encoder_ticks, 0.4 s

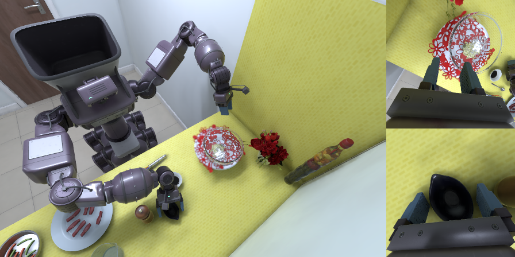R joints 122 34 -88 85 -128 87 104, 807 32 28, 63 -24 -74, -35 -94 1, 90. L joints 63 134 -27 112 -64 61 48, 618 476 261, 44 7 -89, 43 -89 15, 41. Torso joints 102. Camera 956 -7 893, -44 37 -82, 58 81 5
3434,2430,1047,3016,588,3035,3226,90,2767,3574,1742,3319,1315,2742,2590,41,102

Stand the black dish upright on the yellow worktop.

3451,2437,1060,3034,603,3058,3224,90,2768,3574,1742,3319,1315,2742,2590,41,102
